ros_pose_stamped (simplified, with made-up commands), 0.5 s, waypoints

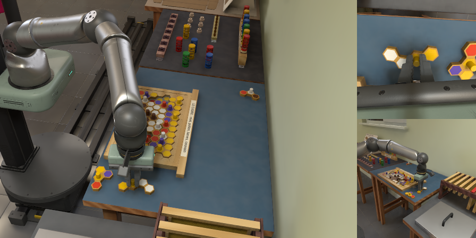R 541 -430 24, 0 0 -100, -99 -13 0, 11. Base. Camera 700 -995 779, -7 74 -67, 99 14 6
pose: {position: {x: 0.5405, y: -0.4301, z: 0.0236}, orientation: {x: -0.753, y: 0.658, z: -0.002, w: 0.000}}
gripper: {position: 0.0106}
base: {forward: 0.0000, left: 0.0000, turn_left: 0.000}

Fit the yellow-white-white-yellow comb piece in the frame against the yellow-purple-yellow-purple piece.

pose: {position: {x: 0.5320, y: -0.4117, z: 0.0652}, orientation: {x: -0.800, y: 0.600, z: -0.001, w: -0.001}}
gripper: {position: 0.0000}
base: {forward: 0.0001, left: 0.0001, turn_left: 0.000}
